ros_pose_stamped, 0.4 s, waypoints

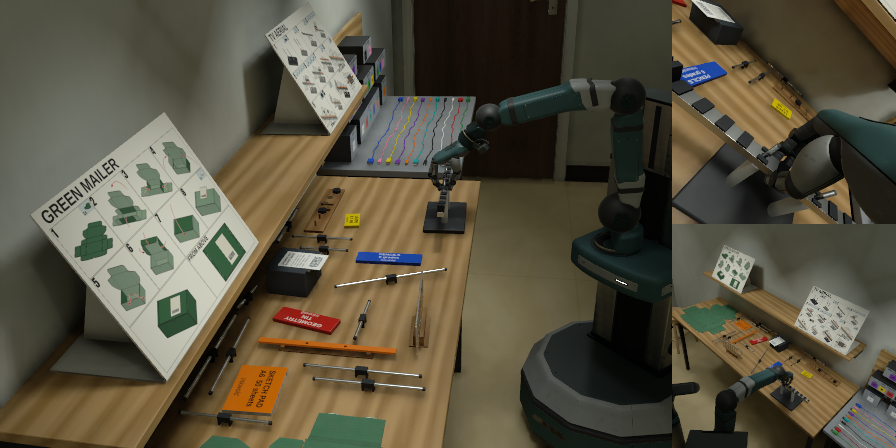R 432 -321 122, 4 -1 -100, 71 -70 4, 13, tips 16 32 125, 22 59 126, 5 61 125. Base. Camera 1695 1234 1025, -44 -77 -45, -85 52 -7
pose: {position: {x: 0.4324, y: -0.3207, z: 0.1218}, orientation: {x: 0.922, y: 0.387, z: 0.018, w: 0.012}}
gripper: {position: 0.0125}
thumb: {thumb_x: 0.0160, thumb_y: 0.0324, thumb_z: 0.1246}
index: {index_x: 0.0225, index_y: 0.0594, index_z: 0.1255}
middle: {middle_x: 0.0047, middle_y: 0.0606, middle_z: 0.1249}
base: {forward: 0.0000, left: 0.0000, turn_left: 0.000}

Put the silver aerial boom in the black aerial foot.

gripper: {position: 0.0174}
thumb: {thumb_x: 0.0158, thumb_y: 0.0290, thumb_z: 0.1248}
index: {index_x: 0.0229, index_y: 0.0629, index_z: 0.1257}
middle: {middle_x: 0.0047, middle_y: 0.0640, middle_z: 0.1254}
